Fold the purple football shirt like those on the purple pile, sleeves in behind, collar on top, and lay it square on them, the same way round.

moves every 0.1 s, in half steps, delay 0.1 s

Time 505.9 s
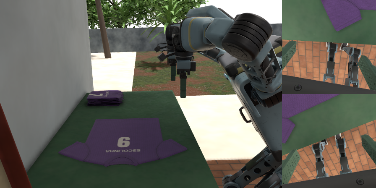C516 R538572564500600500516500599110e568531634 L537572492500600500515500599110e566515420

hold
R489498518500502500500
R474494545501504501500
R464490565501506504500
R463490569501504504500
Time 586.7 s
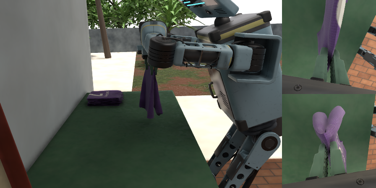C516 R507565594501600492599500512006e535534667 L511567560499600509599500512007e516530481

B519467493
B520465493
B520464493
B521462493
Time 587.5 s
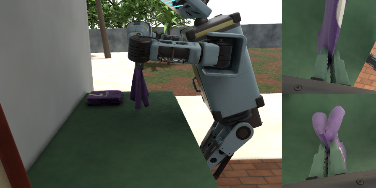C516 R491566633501600492600500508006e524534702 L494567598499600509600500508007e497530516

B523460492
B522460492
B522461492
B522461492
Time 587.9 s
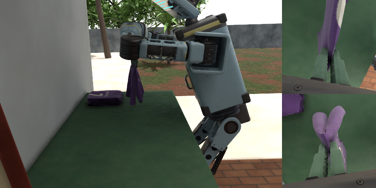C516 R484566653500600492600500505006e518534722 L486567619499600509600500505007e487530536

B521462492
B520464493
B519466493
B518468494
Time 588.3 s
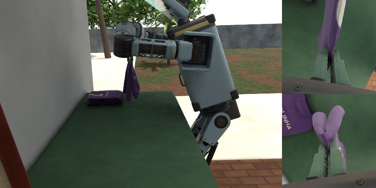C516 R478566672500600492600500503006e513534740 L479567638499600509600500503007e478530556

B517469494
B517471494
B515474494
B513477495
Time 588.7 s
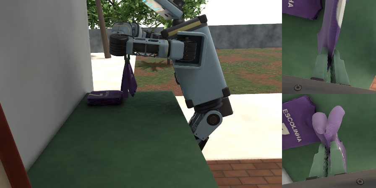C516 R473566688500600492600500501006e510534756 L474567653499600509600500501007e470530572

B512479496
B511482497
B509485497
B507487497
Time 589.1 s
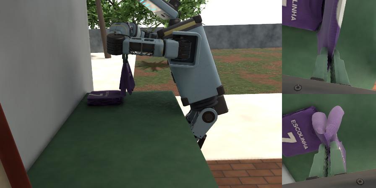C516 R470566698500600492600500500006e507534766 L470567664500600509600500500007e466530583

B505490498
B503494499
hold
hold
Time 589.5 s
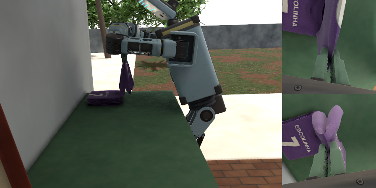C516 R469566703500600492600500499006e506534771 L469567668500600509600500500007e463530588

hold
hold
hold
hold
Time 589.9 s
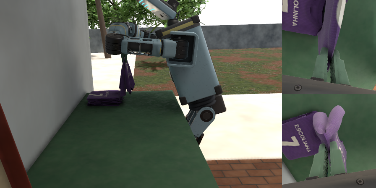C516 R469565702500600492600500499006e506534771 L469567667500600509600500500007e463530588

hold
hold
hold
hold
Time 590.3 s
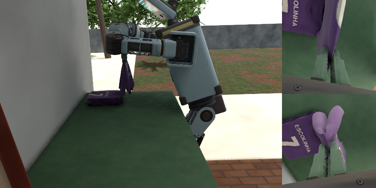C516 R469566702500600492600500499006e506534771 L469567668500600509600500500007e463530588

hold
hold
hold
hold
hold
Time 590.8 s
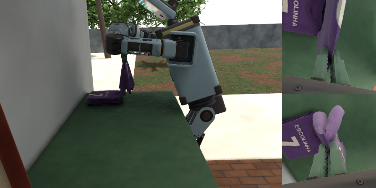C516 R469566702500600492600500499006e506534771 L469567668500600509600500500007e463530588

hold
hold
R493502498500498500500 L494500497500498500500
R485504495500496500500 L488500495
R481506493 L482502492500498500500
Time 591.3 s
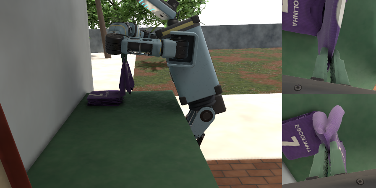C516 R468566702500600492600500500006e506534771 L468567668500600509600500500007e463530588

R479506495500498500500 L482506492500498500500
R479506498 L482508495
R480506499 L480508496499498499500
R480508499500498500500 L479508498
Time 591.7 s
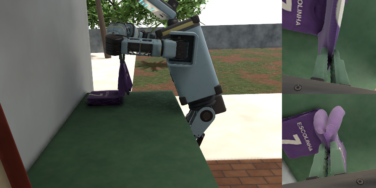C516 R464567701500600491600500502006e504535769 L465568666500600509600500501007e463531587

R477510499 L479510498500498500500
R477514499 L477514499
R475516499 L477516499
R475520499 L477518499
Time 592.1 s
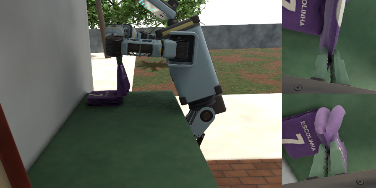C516 R460569701500600491600500502006e502536767 L461570666500600509600500502007e463532586

R475520499 L475518499
R474520502 L475520499500498500500
R473520500 L475520499
R473520500500498500500 L473520500
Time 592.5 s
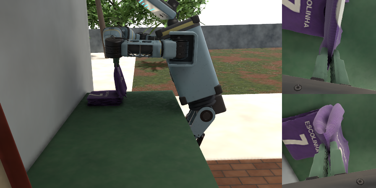C516 R454573700500600491600500502006e500538764 L455574665500600509600500503007e463535586

R473522500 L472522499
R473522500501500501500 L472524499
R470524500 L470524500
R470524500500500503500 L470522500501500501500
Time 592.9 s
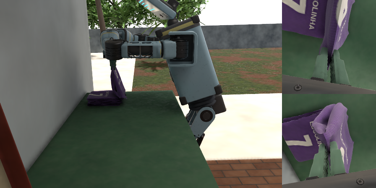C516 R449578700501600491600500503006e498540762 L450579665500600509600500503007e463537586

R470524500 L470524500
R470524500 L470524500500498503500
R470524500501498501500 L473524500
R473524500 L473522500e500502503
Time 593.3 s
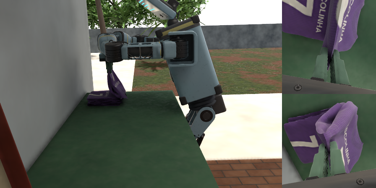C516 R442583700499600491600501503006e496542759 L443584665499600509600501503007e463540587

R475524499500500503500 L472522499500500503500
R473524500 L473522500
R473522500500500503500 L476524500
R475522499 L476524500
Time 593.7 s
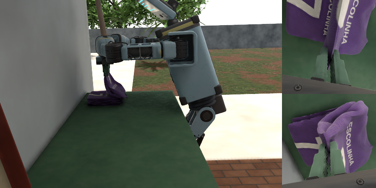C516 R435588700498600491600502503006e494544756 L437589665497600509600502503007e463541588

R479520500 L477520499501500501500
R487514501 L486512499
hold
L500500500
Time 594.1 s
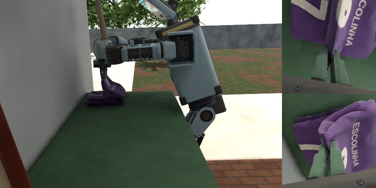C516 R431593700498600491600503503006e492546753 L432594665497600509600503503007e463543589

hold
hold
hold
R492506500500500503500 L493506498500498503500
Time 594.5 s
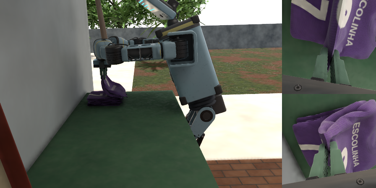C516 R431593700497600491600503503006e492546753 L432594665497600509600503503007e463543589

R484512501 L486512499498498504500
R482516500500498503500 L480516499
R482516500 L480516499500500503500
R482516500501500501500 L480518499
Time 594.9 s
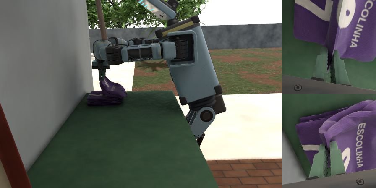C516 R428595700496599491600505504006e492547752 L429596665495600508600505504007e463544590

R482516500 L483518499
R482518500500500503500 L482518500
R479518500 L480518499
R479518500 L479518500500500503500
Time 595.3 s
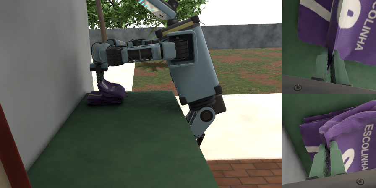C516 R424599699495599491600506504006e491548749 L426600664494599508600506504007e463546591

R480520499501500501500 L477518499
R480520499 L480520499
R480520499 L480520499
R480520502500500503500 L480518499
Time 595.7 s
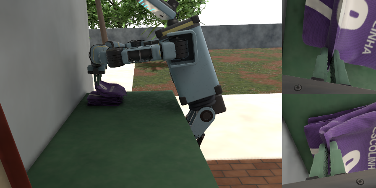C516 R419603699494599492600506504006e489550745 L421604664493599508600507504007e464548593

R482518500 L482518500500500503500
R482516500 L483516499
R483516499500500503500 L483516499
R485516498 L483516499500498503500
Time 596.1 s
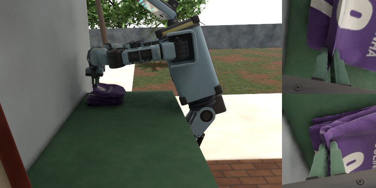C516 R415607699493599491600507503006e488551742 L417608664492599508600508503007e464550596

R484516501 L484516501
R484514501500500503500 L486514499500500503500
R486514499 L485514498
R486512499 L486514499501500501500
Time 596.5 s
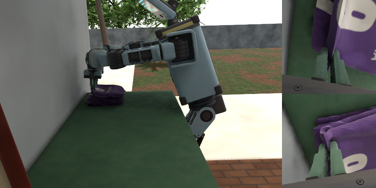C516 R412610699491599491600509503006e487552738 L414611664490599508600509503007e465551598

R487512501500500503500 L487512501
R489510499 L489510499500500503500
R490510501 L489508499
R490508501501500501500 L489508499
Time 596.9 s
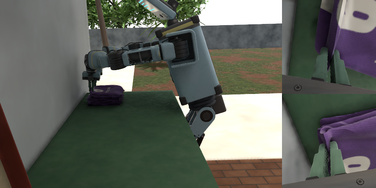C516 R410613699490599491599510503006e486553736 L411614664489599508599510503007e465552600

R490508501 L492508500
R492506500 L493508501
R492506500 L493506501
R492504500 L492506500
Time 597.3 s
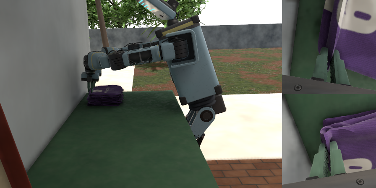C516 R408614699490599491599511503006e485554733 L409616664489599508599510503007e465553602

R494504500 L493504498
R497502500
L499500501
hold
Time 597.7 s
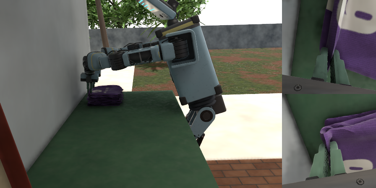C516 R407615699490599491599511503006e485554731 L408616664489599508599510503007e466553603

hold
hold
hold
R499500501
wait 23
R496500501500500503503 L497500500501500501505
R494500500500498503512 L493500501501500504511
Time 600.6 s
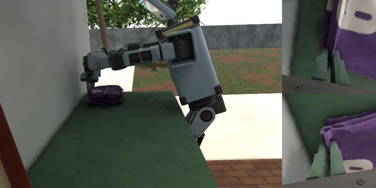C516 R407615699490599491599511503006e485554731 L408616664489599508599511503007e466553603

R493500498500498503500 L492500500
R493500498500500503509 L494500500500500503509
R492498500 L494498500
R493498498500500503509 L494498500500500503510
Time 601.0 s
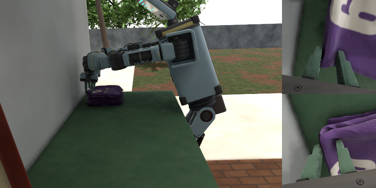C516 R406615699488599491599512504025e485554730 L407616664487599509599513504025e466554603

R493498498 L493498501
R496498501499500501510 L494498500501500501509
R494498500 L496498501
R494496500 L494498500
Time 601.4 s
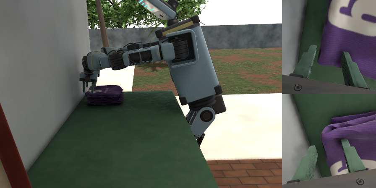C516 R404615699486599491599514504046e484554729 L405616664486599509599514503046e466553603

R496494498 L496494501
R497490500 L494488500
R497486500 L497486500
R499482501 L497484500
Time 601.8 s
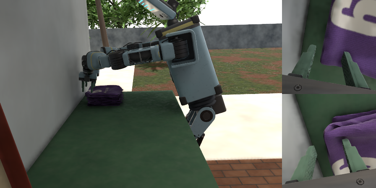C516 R403613699486599491599514504046e484553728 L404614664485598509599514504046e466553604

R499480501 L499480499e496482501
R499480501 L500478500
R500476500 L500474500
R503474500 L503476500
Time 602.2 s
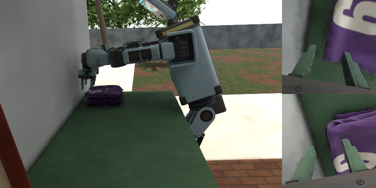C516 R403609699486599491599514504046e484551728 L404610664485598509599515504046e465549604

R503470500 L503472500
R503474500 L503472500
R501482499 L501482499
hold
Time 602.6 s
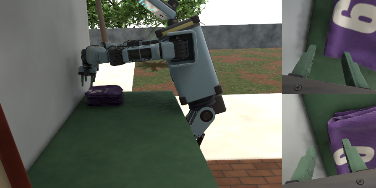C516 R403604699486599491599514504046e484548730 L404605664485598509599514504046e465547603

hold
L500500500
R503498500501498501503 L501498499499500501503
R513490502503492500500 L506490497
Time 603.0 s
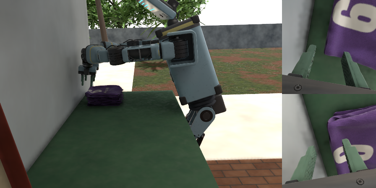C516 R403603699486599491599514504046e484548730 L404604664485598509599514504048e465547602

R524480503501486499503 L514480495499500499503
R532474503501482499500 L519474494499498499500
R538472503501480499504 L522474491499498499504
R540470502501480499500 L522474491
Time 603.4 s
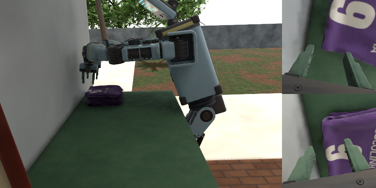C516 R408599699487599491598514513052e485546736 L407600663485599508599514504052e464545599

R541468503503478497505 L523472490499500499505
R544468504504476499500 L525470489
R547468504504474499504 L527468489497500497504
R551470503503474497500 L529468487497498497500
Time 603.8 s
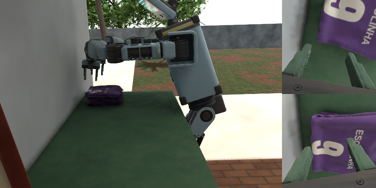C516 R416592700489599491595513529061e488544745 L412594661486599508599514504061e463542594

R554470503503472497505 L532468487499498499505e498478474
R555470504503472497500 L532470485499498499500
R556472503501472499505 L532468485497500497505
R558478504503470497500 L535472485497500497500
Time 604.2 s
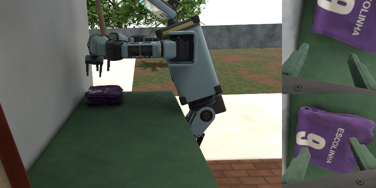C516 R429585701492599492586511550075e493541753 L419587658487599506599512506075e463538588

R558478504503470497505 L535470485499498499505
R559478503503472497500 L536472483499498499500
R561478502503472497505 L535474482497498497505
R562480503503470497500 L536476483
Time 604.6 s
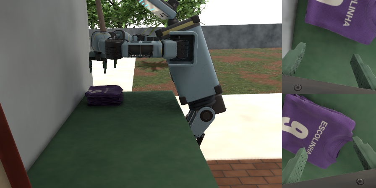C516 R440581702494600493574509566080e497540761 L426581655488599505599512506080e463536583

R562480503504470499505 L538474482497498497505
R564482502504472499500 L536474481
R562482500503472497505 L536476481497500497505
R561484502504472496500 L538480479497500497500e504482478
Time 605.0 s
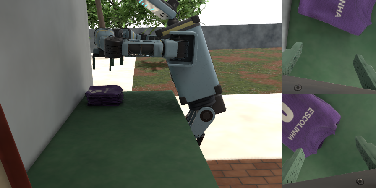C516 R456576702496600495556507582095e502538766 L435575651490599503599510508095e464533578

R559486503503472497505 L538480482499498499504
R558488502503474497500 L536480481499498499500
R558488502503474497503e516488518 L536482481497498497504
R555490501504476499500 L534482480
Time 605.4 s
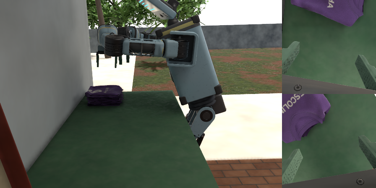C516 R469573703498600497538503592103e505537770 L443570647491600502599509508103e465530573

R552492501504478499504 L533484483499500499504
R550492501501478499500 L531484483497500500500
R547496501501480499503e516486512 L529490484496498498503
R544498501503482497500e514484509 L526490487e506478486
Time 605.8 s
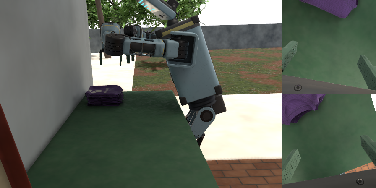C516 R478571703499600499524501597107e508535774 L449567643491600501599508509107e465529569

R538496501503484497500e510488508 L523492487e509468483
R523500501 L513498491e505482490
L506498497e502492496
R500500500500500500500
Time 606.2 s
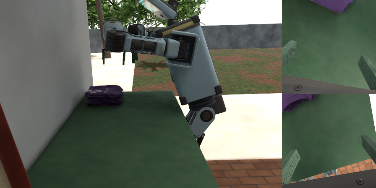C516 R486571704500600501513499599110e511533775 L454566641492600499599508510110e467524566

hold
hold
hold
hold
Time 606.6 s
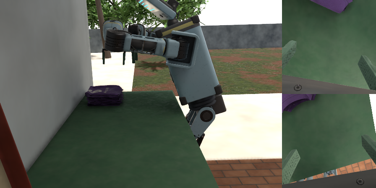C516 R486571704500600501513500599110e511533775 L454566641492600499599508510110e467524566

hold
hold
hold
hold
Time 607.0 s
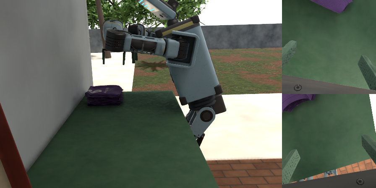C516 R486571704500600501513500599110e511533775 L454566641492600499599508510110e467524566

done
